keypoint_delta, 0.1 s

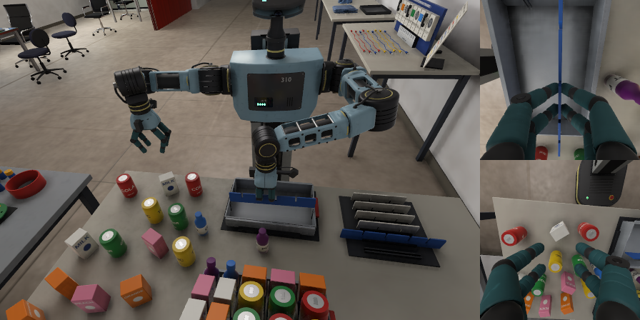R -313 473 636, 0 100 0, 100 0 -9, 45, tips 19 -30 131, 19 31 131, -19 31 131, -19 -31 131. L 48 604 511, 3 100 2, -17 2 -99, 0, tips 19 7 130, 19 -7 130, -19 -7 131, -19 7 130. Base. Camera 703, -4 66 75, 100 6 0

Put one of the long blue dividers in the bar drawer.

R500500500495500500504500500t500500500i500500500m500500500r500500500 L498505501500500498500500498t500480489i500530478m500531478r500470479 B500500500
